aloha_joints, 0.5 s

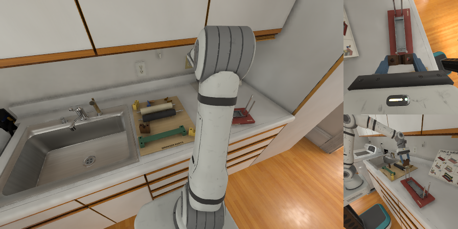R joints 25 19 98 -34 63 -83, 495 -321 222, -14 -48 -87, -96 27 1, 57. Torso joints 540. Base. Camera 0 119 649, 67 -27 -69, -38 -93 0
[0.431, 0.332, 1.710, -0.589, 1.095, -1.452, 0.52, 0.540, 0.000, 0.000, 0.000]

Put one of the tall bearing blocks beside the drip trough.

[0.479, 0.350, 1.710, -0.599, 1.056, -1.481, 0.43, 0.540, 0.000, 0.000, 0.000]
